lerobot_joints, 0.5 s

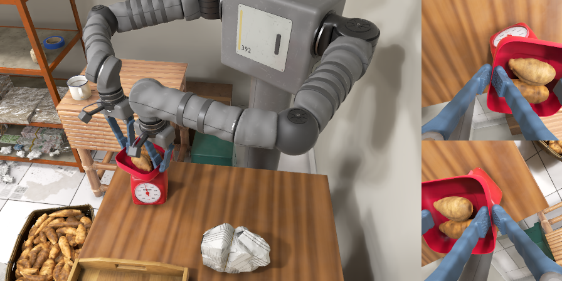R joints 78 45 -79 105 -126 102 -160, 520 -163 158, 3 18 -98, 13 -98 -18, 1. L joints 84 11 -87 86 -127 110 -134, 506 -38 159, -7 -4 -100, 13 -99 3, 1. Camera 925 498 883, -56 -47 -69, -65 76 0
{"right_j1.pos": 77.7, "right_j2.pos": 45.0, "right_j3.pos": -79.1, "right_j4.pos": 105.4, "right_j5.pos": -125.7, "right_j6.pos": 101.7, "right_j7.pos": -159.7, "right_grip.pos": 1, "left_j1.pos": 84.1, "left_j2.pos": 11.4, "left_j3.pos": -86.8, "left_j4.pos": 85.9, "left_j5.pos": -127.2, "left_j6.pos": 110.5, "left_j7.pos": -134.0, "left_grip.pos": 1}

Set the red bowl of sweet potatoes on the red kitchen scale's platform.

{"right_j1.pos": 75.9, "right_j2.pos": 45.0, "right_j3.pos": -79.6, "right_j4.pos": 105.1, "right_j5.pos": -126.2, "right_j6.pos": 99.7, "right_j7.pos": -159.3, "right_grip.pos": 0, "left_j1.pos": 82.5, "left_j2.pos": 11.3, "left_j3.pos": -87.6, "left_j4.pos": 85.6, "left_j5.pos": -128.0, "left_j6.pos": 108.7, "left_j7.pos": -133.4, "left_grip.pos": 0}
